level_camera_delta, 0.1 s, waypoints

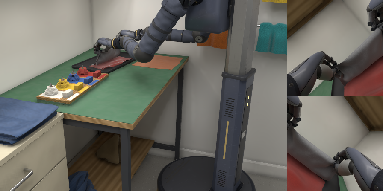R -156 503 2079, -55 78 30, -74 -62 26, 0, tips 16 52 119, 22 61 126, 3 55 124, -12 51 122, -27 53 109. L -255 505 1891, -55 78 30, 62 62 -48, 0, tips 19 -48 121, 21 -60 126, 4 -43 123, -13 -47 121, -27 -49 110. Base. Camera 596, 0 38 93, 100 0 0

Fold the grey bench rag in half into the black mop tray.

R488485506500500500500t504525483i497473488m502492495r500501500l500501500 L488485506500500499500t502469480i498527488m501508495r500499500l500500500 B500500500
